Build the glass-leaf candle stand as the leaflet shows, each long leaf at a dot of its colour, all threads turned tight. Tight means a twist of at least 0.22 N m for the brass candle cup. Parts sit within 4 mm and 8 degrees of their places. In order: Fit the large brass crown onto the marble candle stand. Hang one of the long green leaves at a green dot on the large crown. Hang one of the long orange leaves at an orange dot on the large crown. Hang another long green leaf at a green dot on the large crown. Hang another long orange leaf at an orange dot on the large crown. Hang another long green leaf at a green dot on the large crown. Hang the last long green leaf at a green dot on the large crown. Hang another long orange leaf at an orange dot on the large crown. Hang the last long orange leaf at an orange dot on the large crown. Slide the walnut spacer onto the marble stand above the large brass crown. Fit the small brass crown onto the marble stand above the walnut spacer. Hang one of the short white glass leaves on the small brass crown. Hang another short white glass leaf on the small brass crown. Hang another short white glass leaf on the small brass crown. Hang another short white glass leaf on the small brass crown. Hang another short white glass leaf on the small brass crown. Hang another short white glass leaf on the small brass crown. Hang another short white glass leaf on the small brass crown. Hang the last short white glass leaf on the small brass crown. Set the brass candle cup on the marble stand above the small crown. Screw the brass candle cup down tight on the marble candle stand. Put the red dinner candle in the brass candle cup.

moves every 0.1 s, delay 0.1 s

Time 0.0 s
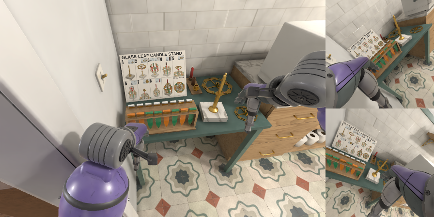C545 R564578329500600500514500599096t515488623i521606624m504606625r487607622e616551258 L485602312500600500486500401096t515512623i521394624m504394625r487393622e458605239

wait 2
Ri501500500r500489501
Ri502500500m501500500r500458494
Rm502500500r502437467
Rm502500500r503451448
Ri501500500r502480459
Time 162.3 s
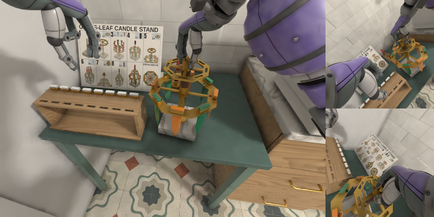C545 R519545348499600500458500591020t515529624i523563625m507564625r490543556e579539289 L460531325500600500462500408041t515481625i524425625m506425626r490459566e393525280

Rt500505499i500497499m500497499
Rt500499500i500501500m500501500
Rt500499500
Rt500499500i499502500m500502500
Rt500498500i500502500m500502500
Rt500495500i500506500m500507500r500499502
Rt500492500i500509500m500509500r500499505
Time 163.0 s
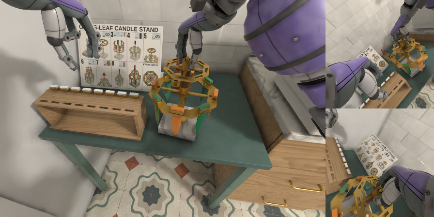C545 R519545348499600500458500591029t515524624i523568625m507569626r490542556e579539289 L460531325500600500462500408041t515481625i524425625m506425626r490459566e393525280

Rt500494500i500507500m500506500r500498506
Rt500497500r500499506
Rr500499505
hold
hold
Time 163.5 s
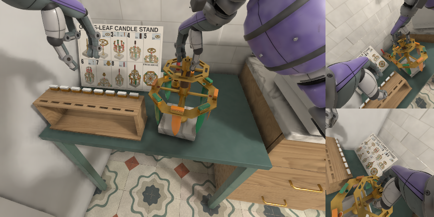C545 R519545348499600500458500591041t515519624i523575625m507575626r490540565e579539289 L460531325500600500462500408041t515481625i524425625m506425626r490459566e393525280

Rr500500501
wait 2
R500496500
R501491500
R503483499
R505478496500501500500
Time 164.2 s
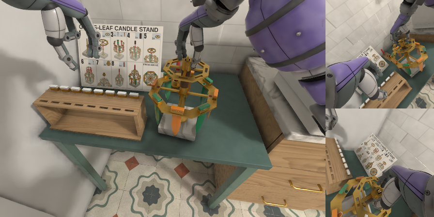C545 R520540348499600500459500591041t515519624i523575625m507575626r490540566e579537289 L460531325500600500462500408041t515481625i524425625m506425626r490459566e393525280

R512478491500502500500
R520482485500504500500
R529488478500505500500e526496488
R536493473500506500500e540492479
R540497470499507500500e546487472
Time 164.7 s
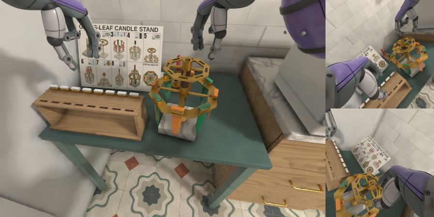C545 R532533339499600501466499594041t515519624i523575625m507575626r490540566e590533284 L460531325500600500462500408041t515481625i524425625m506425626r490459566e393525280

R541498469499508500500e542490470
R540498469499508500500e538492468
R541498468499507499500e538492463
R541498469499507499500e533493462
R541498469499508500500e529498462
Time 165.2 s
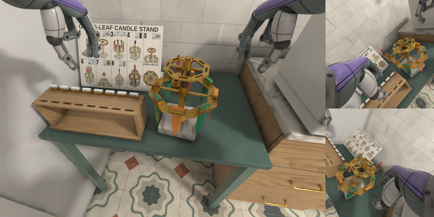C545 R555532322500600501480499598041t515519624i523575625m507575626r490540566e611528265 L460531325500600500462500408041t515481625i524425625m506425626r490459566e393525280

R535499472499506500500e523500465
R531499476499505500500
R522498483499504500500
R513500490499503499500
R506500496
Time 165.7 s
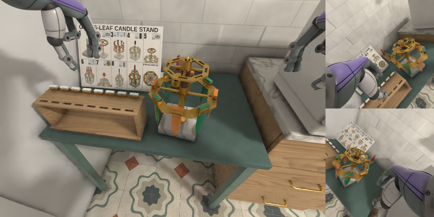C545 R569531310500600500489500599041t515519624i523575625m507575626r490540566e620528251 L460531325500600500462500408041t515481625i524425625m506425626r490459566e393525280

hold
hold
hold
R500498500 L500498500
R500493500e499497502 L500494500e503499502
R500487500501500500500e498493502 L500488499e504495503
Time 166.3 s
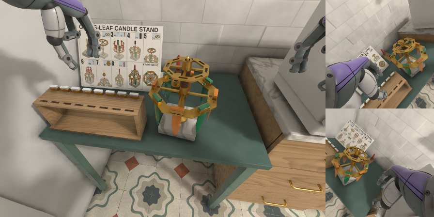C545 R569531310500600500489500599041t515519624i523575625m507575626r490540566e620528251 L460531326500600500462500408041t515481625i524425625m506425626r490459566e394526281

R500482500e498488502 L500482500e504489502
R500477499e497484503 L500477500501500500500e505484503
R500473500e496481505 L500473500e506482504
R500476500e496482504 L500476499e505483503
R500479500e497482501 L500479500e503483501
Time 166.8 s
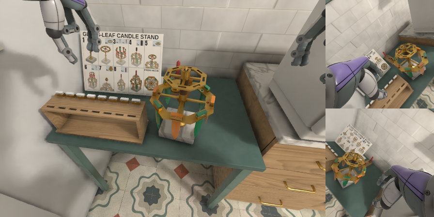C545 R570528312500600501489499599041t515519624i523575625m507575626r490540566e619529255 L460528327500600501462501408041t515481625i524425625m506425626r490459566e397528285

R500480500e498482499 L500479500e502482500
R500480499e498482498 L500481499e502482499
R500478499501500500500e498480498 L500478499e502480498
R500477500e498479498 L500477500e502479498
R500480500e498480497 L500479500e501480497
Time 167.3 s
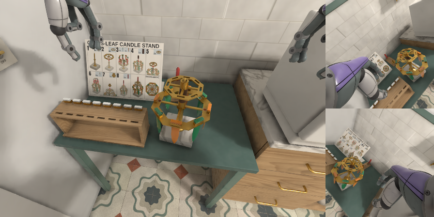C545 R570528316500600501489499599041t515519624i523575625m507575626r490540566e618531258 L461528331500600501462501408041t515481625i524425625m506425626r490459566e398530288

R500478500e497479497 L500478500501500500500e502480497
R500477500e497478496 L500477500e502479496
R500478499e497477495 L500478500e501478494
R500479500e497478494 L500479500e502478494
R500479500e496478494 L500479500e502478494
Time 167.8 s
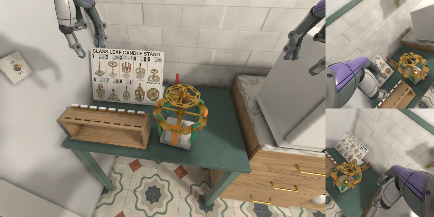C545 R571530321500600501489499599041t515519624i523575625m507575626r490540566e617532261 L462529336500600502462502408041t515481625i524425625m506425626r490459566e400531291

R500484501e496481493 L500484500499500500500e502481493
R500490501499500500500e496484491 L500490501e501485491
R500497502e497493495 L500498502499500500500e502493494
R500502502499500500500 L501502502e502500499
hold
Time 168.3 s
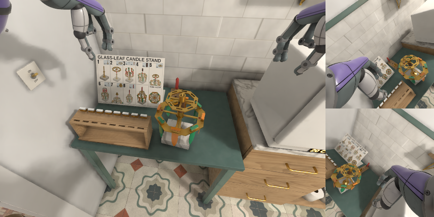C545 R572535327500600499489501599041t515519624i523575625m507575626r490540566e616535264 L463535343500600500462500408041t515481625i524425625m506425626r490459566e402535293

hold
hold
hold
L501505502500499500500t500493500i500505500m500505500
L503513505
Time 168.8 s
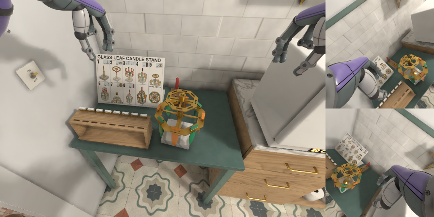C545 R572535327500600500489500599041t515519624i523575625m507575626r490540566e616535264 L463535343500600500462500407038t515479625i524426625m506426626r490459566e402535293

L506524508500498500500i500505500m500505500
L508534512500496500500t500496499i500502500m500502499
L510542515500495500500t501491498i499504500m500505499r500500498
L511548517500495500500t500501500i500501500m500502500r500501500
L512548517501496500500r500500501
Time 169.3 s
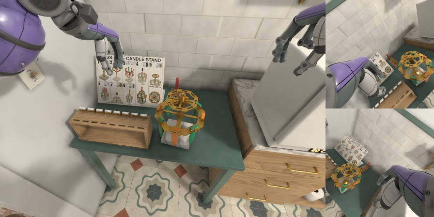C545 R572535327500600500489500599041t515519624i523575625m507575626r490540566e616535264 L468558351500600499469499405024t515471624i523433625m506433625r490460565e404544293

L512548517501495500500
L512550517501495500500
L512550517501495500500
L512550518500495500500
L512550518500495500500
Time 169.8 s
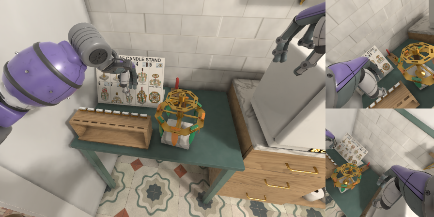C545 R572534327500600500489500599041t515519624i523575625m507575626r490540566e616535264 L474582359500600499477499403027t515474625i524432625m506433625r490459566e410556293

L511550517501495500500e516519501
L510549516501495500500e516517500
L508547513501496500500
L506544509501497500500
L503539504501498500500
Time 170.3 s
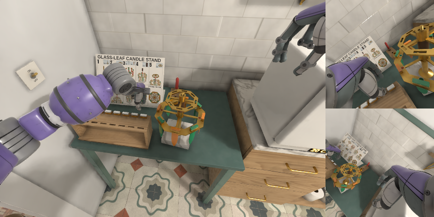C545 R572535327500600500489500599041t515519624i523575625m507575626r490540566e616535264 L479609367500600500485500401027t515475625i524432625m506433625r490459566e419567293

L501534502
L500526501
L500520500
L500512500
L500506500
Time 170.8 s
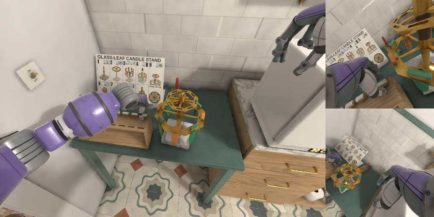C545 R572535327500600500489500599041t515519624i523575625m507575626r490540566e616535264 L479622367500600500486500401027t515475625i524432625m506433625r490459566e421572290

hold
L500500500
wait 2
L500500501t500495500i500505500m500505500
L501501502499499500500t500494500
Lt500494500i500505500m500505500
L500500501500500500500t500495500i500505500m500505500
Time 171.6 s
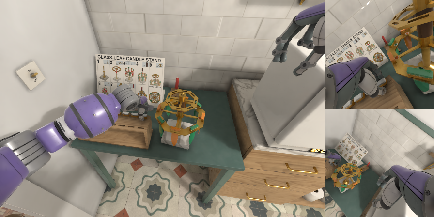C545 R572535327500600500489500599041t515519624i523575625m507575626r490540566e616535264 L479623368500600499487499401018t515470625i524436625m506437625r490459566e422572291

Lt500495500i500505500m500505500
Lt500495500i500506500m500505500
Li500506500m500503500
Lt500496499i499502499m500502499
Lt501490497i499503498m500504498r500500498
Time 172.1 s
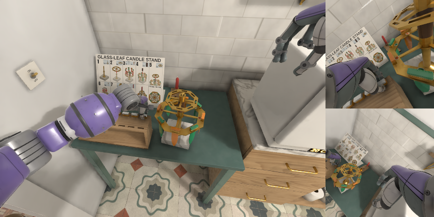C545 R572535327500600500489500599041t515519624i523575625m507575626r490540566e616535264 L479623368500600500486500401009t515466625i524442626m506442626r490459566e422572291

Lt501485495i499505498m499506497r500500497
Lt502484494i499507497m499507496r500500497
Li498508497m499508496r500500497
L500497500t501485495r500500497
L500491500r500500497
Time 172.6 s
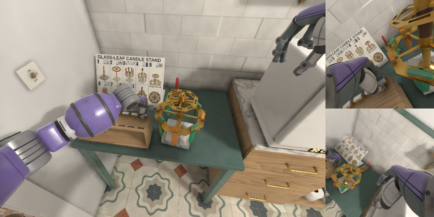C545 R572535327500600500489500599041t515519624i523575625m507575626r490540566e616535264 L479623368500600500486500401007t515464624i524442625m506442625r490459562e422572291

L500480500
L500469500m500507497r500499497e494487507
L501459500e494483510
L503452499e496482511
L506450498500501500500r500499498
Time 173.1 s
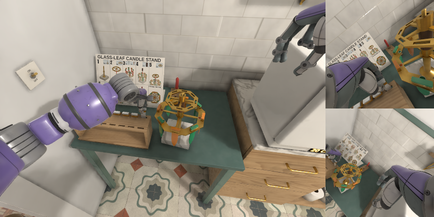C545 R572534327500600500489500599041t515519624i523575625m507575626r490540566e616535264 L479607368500600500486500401007t515464624i523442625m506442625r490458558e419565294

L510451496500502500500
L516452494499503500500
L521455492499503500500
L523455491500503500500
L524456490500503500500
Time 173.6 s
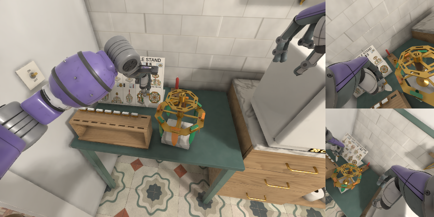C545 R572534327500600500489500599041t515519624i523575625m507575626r490540566e616535264 L487581365500600500482500402007t515464624i523442625m506442625r490458556e424556302

L528463488499503500500
L533472487499503501500e524485514
L540482484500504500500e528489512
L541493483500504500500e529496509
L538502484500503500500e527501506
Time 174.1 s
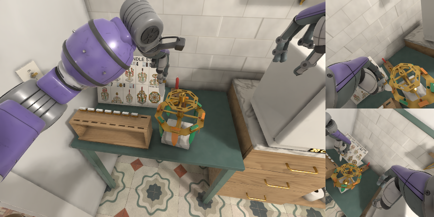C545 R572535327500600500489500599041t515519624i523575625m507575626r490540566e616535264 L506565357500600500476500403007t515464624i523442625m506442625r490458556e438550309

L531507487500502500500
L520511492
L510513495500501500500
L504510498
L501506499
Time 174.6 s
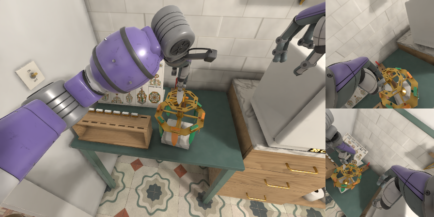C545 R572534327500600500489500599041t515519624i523575625m507575626r490540566e616535264 L518570352499600500473500404007t515464624i523442625m506442625r490458556e445553309

hold
hold
hold
L499501500
L499502500500499499500
L500503500501498499500
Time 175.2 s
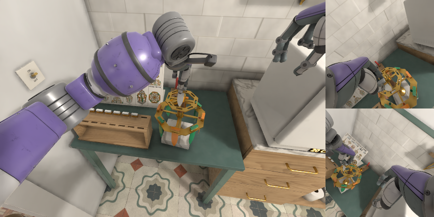C545 R572535327500600500489500599041t515519624i523575625m507575626r490540566e616535264 L518571352500600500473500404007t515464624i523442625m506442625r490458556e444554309

L500503500501497499500
L500504499
L500505499501499500500
L500505500
L500505500
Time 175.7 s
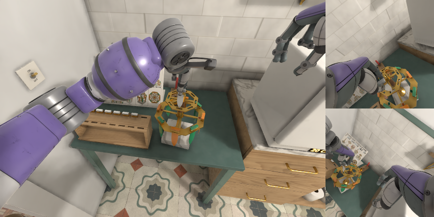C545 R572535327500600500489500599041t515519624i523575625m507575626r490540566e616535264 L517574352501600502476502403007t515464624i523442625m506442625r490458556e444555308

L500505500
L500504500
hold
hold
hold
